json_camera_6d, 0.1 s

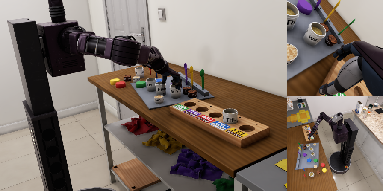R 124 -28 1385, 11 94 34, 80 -28 53, 67, tips 13 -1 104, 20 79 105, 5 79 105, -9 34 55, -18 33 50. Base. Camera 549, -9 -94 -34
{"arm": {"position": [0.124, -0.028, 1.385], "rotation": [-0.587, -0.213, 0.781, 0.802, -0.280, 0.527], "gripper": 0.067, "thumb": [0.013, -0.001, 0.104], "index": [0.020, 0.079, 0.105], "middle": [0.005, 0.079, 0.105], "ring": [-0.009, 0.034, 0.055], "little": [-0.018, 0.033, 0.050]}, "base": [0.000, 0.000, 0.000]}

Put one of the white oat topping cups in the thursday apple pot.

{"arm": {"position": [0.091, -0.034, 1.430], "rotation": [-0.668, -0.188, 0.719, 0.737, -0.294, 0.608], "gripper": 0.067, "thumb": [0.013, 0.000, 0.104], "index": [0.020, 0.080, 0.105], "middle": [0.005, 0.079, 0.105], "ring": [-0.009, 0.034, 0.054], "little": [-0.018, 0.033, 0.050]}, "base": [0.000, 0.000, 0.000]}
